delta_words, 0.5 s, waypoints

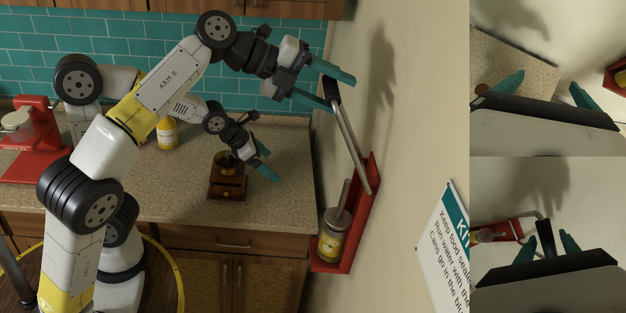R 207 394 663, 92 38 -8, 38 -92 -3, 56. L 124 805 925, 66 75 11, 17 0 -98, 110. Camera 1026, 1 64 77, 100 -2 0

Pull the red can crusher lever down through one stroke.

R right 2 tipright 1 close 34 L away 4 tipaway 0
